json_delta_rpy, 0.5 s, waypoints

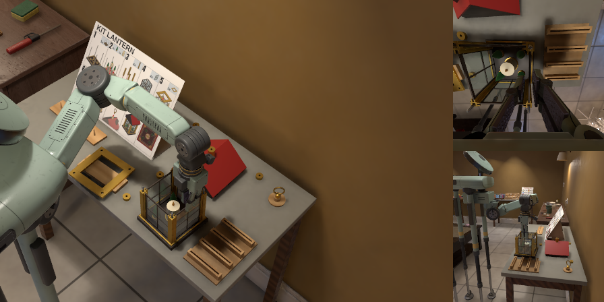R 516 -293 164, 0 1 -100, -18 -98 -1, 16. Base. Camera -303 -812 1504, 59 30 -75, 54 -84 8

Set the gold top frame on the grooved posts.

{"arm": {"position": {"x": 28.2, "y": 118.6, "z": 46.1}, "rotation": {"roll": 0.0, "pitch": -0.2, "yaw": 33.4}, "grip": 0.38}}
